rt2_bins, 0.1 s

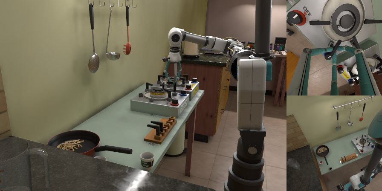R 434 -501 939, 2 -16 -99, 40 -90 15, 11, tips 0 -10 198, 11 6 200, -10 6 200. Camera 142 1017 1357, 29 -90 -31, -95 -31 1

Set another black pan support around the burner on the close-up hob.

0 128 128 126 131 129 128 236 128 128 128 128 128 128 128 128 128
